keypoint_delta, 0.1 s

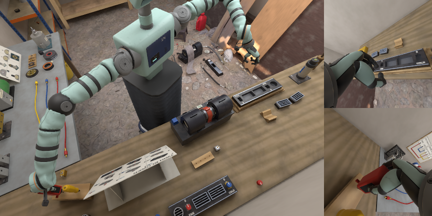R -593 804 93, 0 100 0, -100 0 -3, 36, tips 13 14 104, 18 62 105, 4 63 105. L 484 752 783, 0 100 0, -86 -1 51, 9, tips 14 -24 91, 15 -55 91, 5 -37 62. Base. Camera 992, -7 84 54, 100 8 0

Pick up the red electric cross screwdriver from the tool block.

R500471500485500500515500501t502528493i500482496m500490498 L500500501496499501504499496t500500500i500501500m500500500 B500500500
